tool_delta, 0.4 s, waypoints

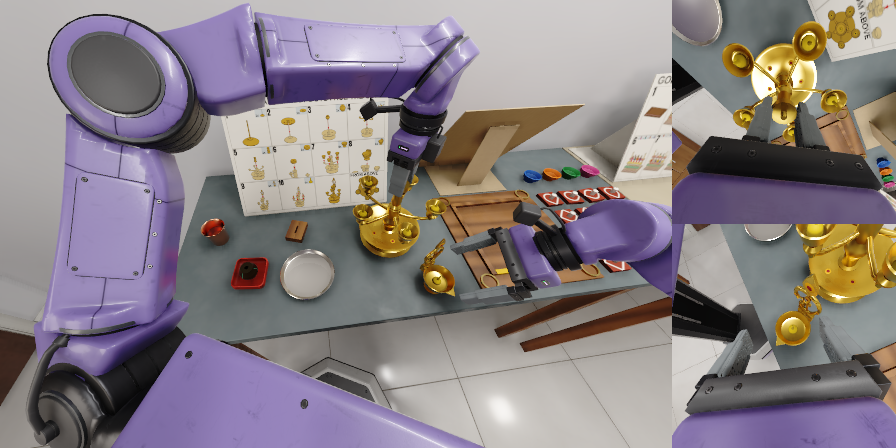R 246 394 193, -64 76 10, 15 0 99, 94. L 134 311 350, 0 100 0, 59 0 81, 33. Base. Head 18 52. Camera 497, 0 79 62, 100 0 0

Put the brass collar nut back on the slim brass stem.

R500500500 L500502501499500624467 E501499
